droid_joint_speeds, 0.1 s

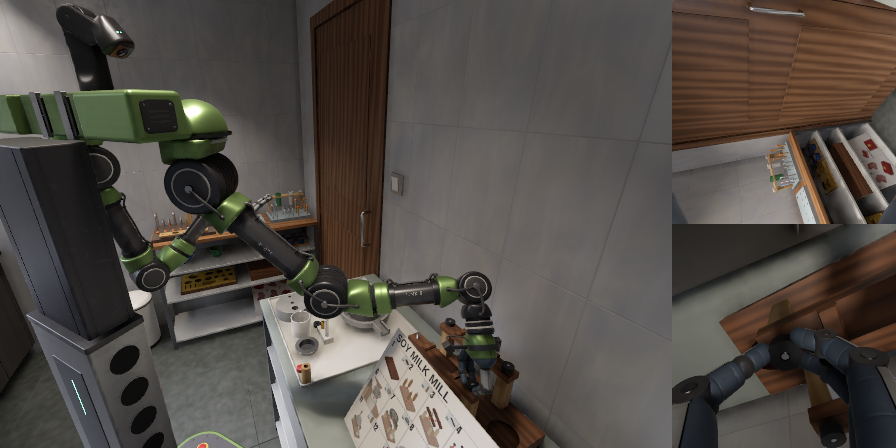R joints 66 38 60 -39 -91 -102, 273 -814 170, 0 0 -100, 84 54 1, 17, tips 0 -18 143, 12 14 146, -12 18 146. L joints -18 5 127 -2 -101 -2, 599 57 341, 90 -28 -33, -30 14 -94, 126, tips 0 103 127, 12 -102 129, -12 -102 129. Torso joints 708. Base. Camera -381 -786 805, 83 43 -36, 46 -89 -1

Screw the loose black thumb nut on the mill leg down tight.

[0.00, 0.23, -0.45, -0.01, -0.42, 0.82, 0.98, 0.000, 0.000, 0.000, 0.000, 0.000, 0.000, 0.000, 0.000, 0.000, 0.00, 0.00, 0.00, 0.00, 0.00, 0.00, 0.00, 0.000, 0.000, 0.000, 0.000, 0.000, 0.000, 0.000, 0.000, 0.000, 0.000, 0.000, 0.000, 0.00]
